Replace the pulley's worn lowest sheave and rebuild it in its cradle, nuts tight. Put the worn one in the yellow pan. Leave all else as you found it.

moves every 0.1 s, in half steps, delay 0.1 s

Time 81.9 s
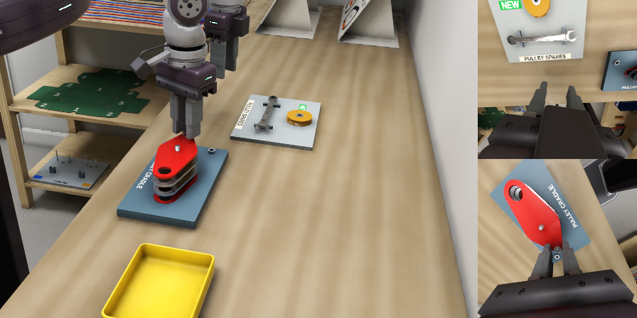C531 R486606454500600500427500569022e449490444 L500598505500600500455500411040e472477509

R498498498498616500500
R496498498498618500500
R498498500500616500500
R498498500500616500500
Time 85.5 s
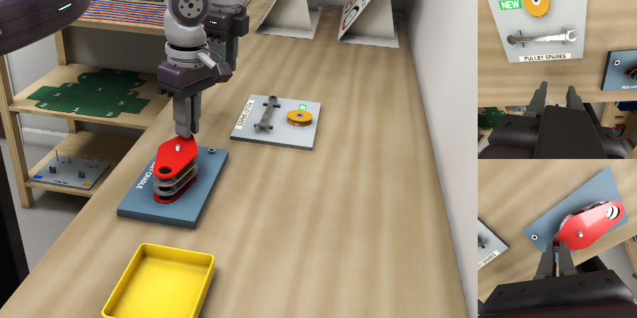C531 R486606454500600500440500420012e450490444 L500598505500600500455500411040e472477509

R498490500
R500486500
R500484500
hold
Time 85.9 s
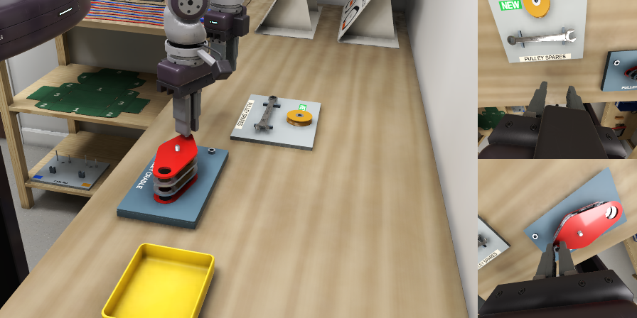C531 R486605454500600500440500420012e448489444 L500598505500600500455500411040e471477509

hold
hold
hold
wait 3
R496498503500526500500
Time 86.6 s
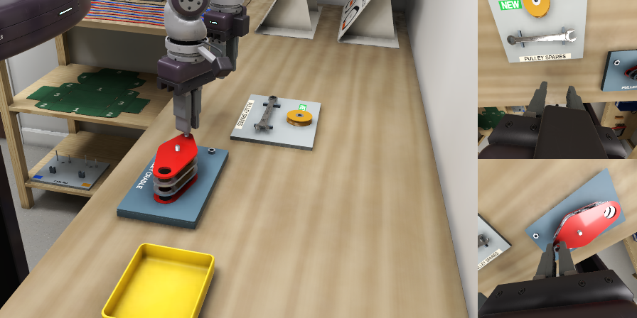C531 R486604454500600500440500420012e448489444 L500598505500600500455500411040e471477509

R493498509500556500500
R490496515500580500500
R488496519500596500500
R485496524498604500500
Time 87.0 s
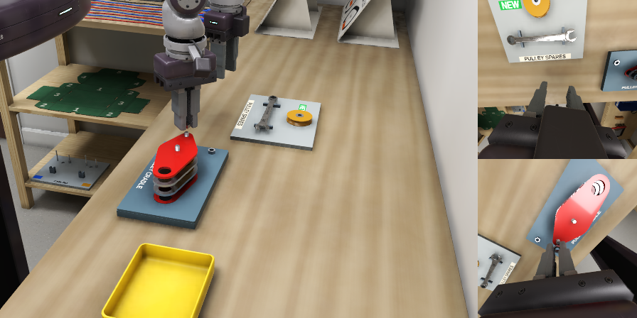C531 R485604456500600501411501454012e447489445 L500598505500600500455500411040e471477509

R482496530498604502500
R479496536500604500500
R479500538500606500500
R482512528500608500500
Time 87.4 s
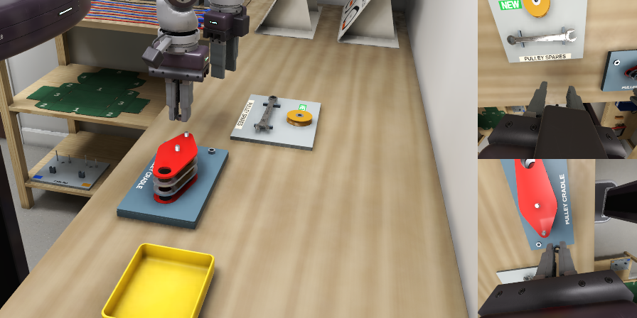C531 R482603464500600500404501530012e445488449 L500598505500600500455500411040e471477509

R488526517500606500500
R493532507500606500500
R496534501500606500500
R498534500500604498500
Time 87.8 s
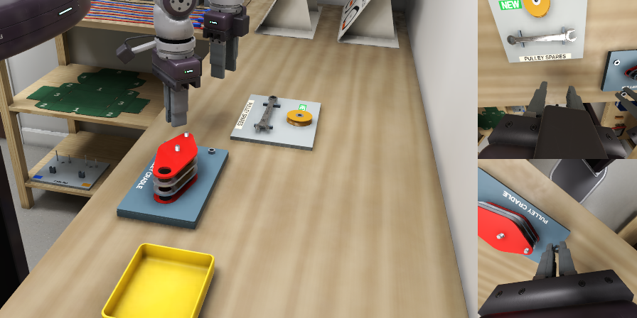C531 R480609467500600500454500589012e446491453 L500598505500600500455500411040e471477509

R498532500498604498500
R496528498498608498500
R496524498500606498500
R498520498500606498500
